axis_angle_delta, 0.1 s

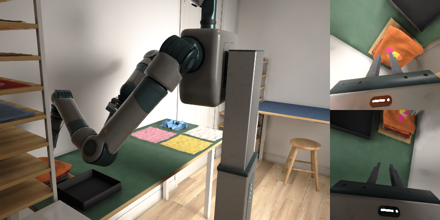R 555 71 941, 34 30 -89, 94 -12 32, 34. L 663 320 936, 35 0 -94, -57 80 -21, 32. Base. Camera -312 1059 1396, 45 -86 -24, -88 -47 2

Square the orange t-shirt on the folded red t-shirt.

right position: 0.0 0.0 0.0; rotation: 0.76 0.62 0.20 0.1
left position: 2.7 -0.9 -0.9; rotation: 0.32 0.16 -0.94 11.2
base: 0.0 0.0 0.0
